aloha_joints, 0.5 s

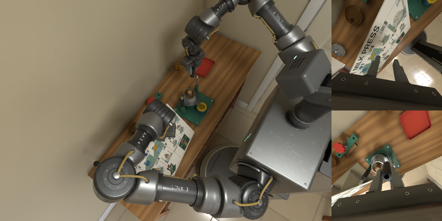R joints 115 23 -113 108 -71 17 11, 505 -170 1119, 1 0 -100, -31 -95 -1, 23. L joints 119 30 -111 128 -70 16 -57, 425 200 1131, 0 0 -100, -89 -45 0, 35. Torso joints 839. Base. Camera 191 359 1993, 32 -28 -91, -82 -56 -11
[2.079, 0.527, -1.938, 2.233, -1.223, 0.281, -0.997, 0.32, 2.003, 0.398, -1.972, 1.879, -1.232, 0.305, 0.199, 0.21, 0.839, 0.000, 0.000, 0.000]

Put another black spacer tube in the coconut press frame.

[2.078, 0.527, -1.938, 2.234, -1.223, 0.278, -0.996, 0.32, 2.064, 0.440, -2.013, 1.975, -1.193, 0.325, 0.242, 0.16, 0.840, 0.000, 0.000, 0.000]
